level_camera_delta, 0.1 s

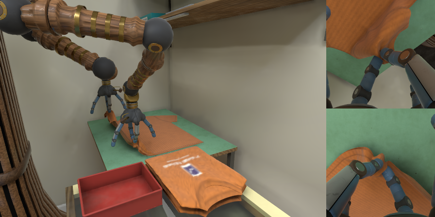R -169 467 1026, 0 100 -1, -46 0 89, 2, tips 0 -7 180, 116 0 177, 1 14 180, -115 0 177. L -397 403 1403, 0 100 0, 43 0 -90, 0, tips 0 13 181, 115 0 177, 0 -7 182, -116 0 177. Base. Camera 1377, -1 28 96, 100 3 0

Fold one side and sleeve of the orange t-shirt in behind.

R511498505500500500498t500518489i500500500m499475485r500500500 L520496510500500500499t500479487i500500500m500527482r500500500
